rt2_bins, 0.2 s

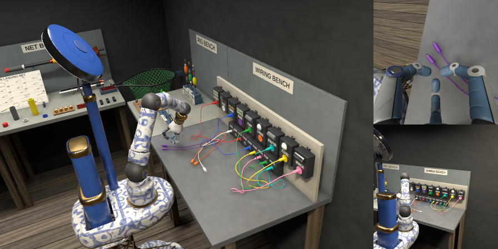R 344 355 891, -36 30 -89, 87 -25 -43, 20, tips 0 -18 132, 15 9 132, -16 9 133. Base. Camera -93 -1289 1930, 28 83 -49, 92 -37 -10

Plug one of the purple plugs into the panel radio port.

0 113 133 114 113 151 96 218 128 128 128 128 128 128 128 128 128 128 128 128
